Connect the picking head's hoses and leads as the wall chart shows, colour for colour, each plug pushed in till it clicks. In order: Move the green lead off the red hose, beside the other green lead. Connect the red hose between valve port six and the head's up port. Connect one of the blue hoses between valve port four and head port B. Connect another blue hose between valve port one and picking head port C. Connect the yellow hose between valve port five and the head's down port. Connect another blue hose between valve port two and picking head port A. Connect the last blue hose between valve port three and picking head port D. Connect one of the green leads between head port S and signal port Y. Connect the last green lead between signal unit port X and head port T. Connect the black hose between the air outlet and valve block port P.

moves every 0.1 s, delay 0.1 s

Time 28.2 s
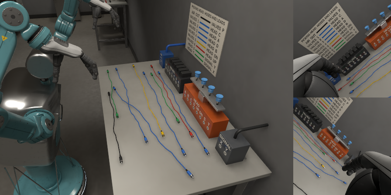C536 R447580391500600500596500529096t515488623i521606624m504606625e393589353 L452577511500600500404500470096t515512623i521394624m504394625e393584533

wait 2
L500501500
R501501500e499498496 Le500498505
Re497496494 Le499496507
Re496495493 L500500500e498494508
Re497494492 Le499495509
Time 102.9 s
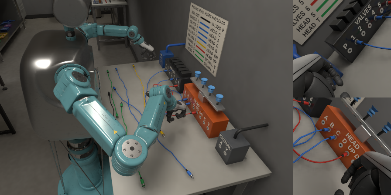C536 R537659423500600500588500548008t518531606i518563608m506544574e490616343 L506658580500600499400500497008t518469606i518437608m506456574e410607586

R493504472499509500500 L487505524500491500500
R496503483499504500500 L491504515
R498501493
L500501501
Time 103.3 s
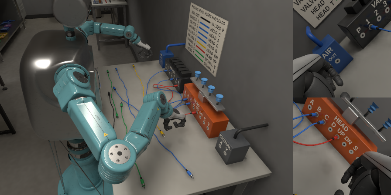C536 R534660412500600500594500534008t518530606i518563608m506544574e483613336 L501660589501600499401500483008t518469606i518437608m506456574e405603587

hold
hold
B496500503
B484500511
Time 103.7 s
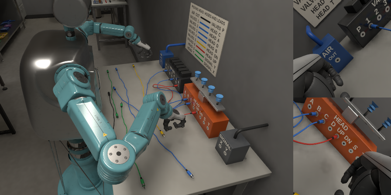C536 R534660412500600500594501535008t518530606i518563608m506544574e483613336 L501660589500600499401500483008t518469606i518437608m506456574e405603587

B471501521
B465502524
B471502520
B486501509
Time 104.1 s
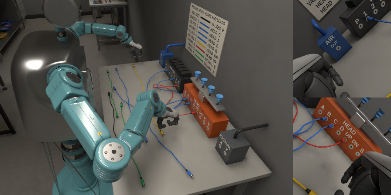C536 R525660416500600500592501539008t518530606i518563608m506544574e478613337 L483660592501600499402500478008t518469606i518437608m506456574e388603584

hold
hold
hold
R499499500
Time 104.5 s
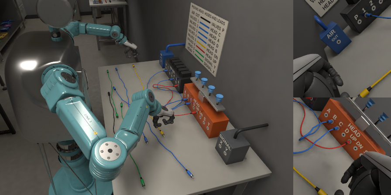C536 R523661418499600499591501541008t518530606i518563608m506544574e477613338 L478661592500600499403500476008t518469606i518437608m506456574e382603583

hold
hold
hold
hold
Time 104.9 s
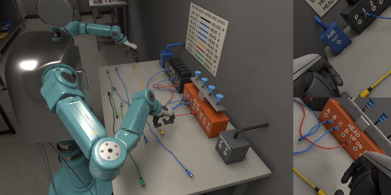C536 R523660418500600499591501541008t518530606i518563608m506544574e477613338 L478660592500600499403500476008t518469606i518437608m506456574e382603583

R499508504 L502507495
R497516508 L504516489
R496523511500501500500t500501500 L505524485500499500500
R496525511 L505526485
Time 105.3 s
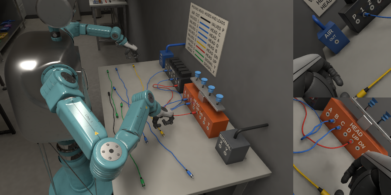C536 R522664419499600499591501541008t518530606i518563608m506544574e477615339 L478663590500600499403500476008t518469606i518437608m506456574e383604583

R497525509 L503525488
R498522506501500499500 L502522492501500500500
R498518503 L501518495
R498513502 L501513498
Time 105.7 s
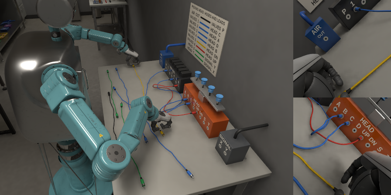C536 R521674423500600500592500540007t518531606i518563608m506544574e478621342 L480674585500600500403500476008t518469606i518437608m506456574e385610582

R500507501 L500507499
hold
hold
Rt500502500i500497500 Lt500498500i500503500
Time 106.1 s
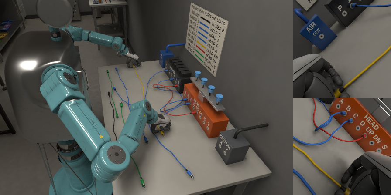C536 R520677423500600500592500540007t518531606i518563608m506544574e477623343 L480677584500600500403500476008t518469606i518437608m506456574e386611582

Rt500504500i500495500 Lt500495500i501505500
Rt500504500
Rt500503500i501495500 Li501505500
Rt500502500i501495500 Li500505500
